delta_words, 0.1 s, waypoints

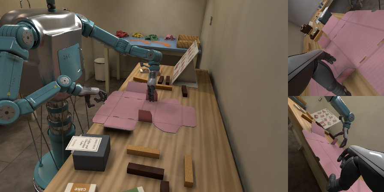R -216 542 929, 36 93 10, 89 -38 26, 28, tips 16 17 107, 16 77 107, 6 43 74. L 79 519 1044, 17 98 14, 17 -17 97, 96, tips 15 12 123, 21 -106 124, 4 -107 125. Base. Camera 576, 2 46 89, 100 -5 0

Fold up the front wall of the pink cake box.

R right 0 tipaway 0t500500500i500499500m500500501 L left 2 up 20 tipleft 1t500500500i500500500m500500500 B499500500
